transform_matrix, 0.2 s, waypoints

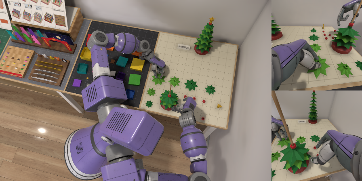R 454 122 107, -24 38 -89, 85 53 0, 24, tips 15 19 125, 15 73 126, 7 43 72, -10 40 64. L 388 354 29, -19 -54 -82, -94 33 0, 3, tips 15 -34 125, 16 -60 127, 7 -44 74, -10 -40 66. Base. Camera 191 -259 1437, 2 37 -93, 96 -25 -8
right matrix: -0.470 0.850 -0.240 0.454 0.758 0.527 0.384 0.122 0.453 -0.002 -0.892 0.107; gripper: 0.024; thumb: 0.015 0.019 0.125; index: 0.015 0.073 0.126; middle: 0.007 0.043 0.072; ring: -0.010 0.040 0.064
left matrix: -0.274 -0.943 -0.189 0.388 -0.772 0.333 -0.541 0.354 0.573 -0.002 -0.819 0.029; gripper: 0.003; thumb: 0.015 -0.034 0.125; index: 0.016 -0.060 0.127; middle: 0.007 -0.044 0.074; ring: -0.010 -0.040 0.066
base: 0.000 0.000 0.000

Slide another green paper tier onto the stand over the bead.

right matrix: -0.554 0.783 -0.283 0.476 0.699 0.622 0.353 0.120 0.453 -0.003 -0.892 0.068; gripper: 0.021; thumb: 0.015 0.021 0.124; index: 0.015 0.072 0.126; middle: 0.007 0.043 0.074; ring: -0.010 0.040 0.065
left matrix: -0.274 -0.943 -0.190 0.388 -0.772 0.333 -0.542 0.354 0.574 -0.002 -0.819 0.030; gripper: 0.000; thumb: 0.016 -0.043 0.122; index: 0.017 -0.051 0.123; middle: 0.007 -0.044 0.072; ring: -0.010 -0.040 0.064
